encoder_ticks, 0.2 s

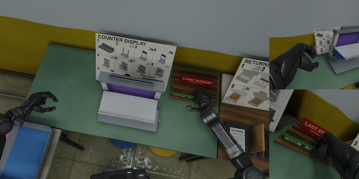R joints 105 75 -92 103 54 -45 59, 626 -403 20, 27 11 -96, 94 -24 24, 3, tips 15 39 124, 23 56 125, 7 57 125, -10 40 63, -21 39 57. L joints 122 83 -80 102 122 -56 19, 526 316 234, 10 -65 -75, -96 14 -24, 19, tips 15 -30 124, 24 -63 125, 6 -64 125, -10 -40 66, -21 -39 59. Torso joints 111. Base. Camera 224 -32 1163, 37 -2 -93, -2 -100 2
3241,2907,1003,3215,2659,1539,2724,3,15,39,124,23,56,125,7,57,125,-10,40,63,-21,39,57,3433,2996,1142,3208,3432,1414,2262,19,15,-30,124,24,-63,125,6,-64,125,-10,-40,66,-21,-39,59,111,0,0,2048

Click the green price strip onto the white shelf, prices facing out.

3251,2908,1011,3217,2674,1525,2710,0,22,82,95,19,31,113,4,34,112,-10,41,61,-20,39,55,3434,2996,1142,3209,3432,1414,2262,19,15,-29,124,24,-63,125,6,-64,125,-10,-40,66,-21,-39,60,111,0,0,2048
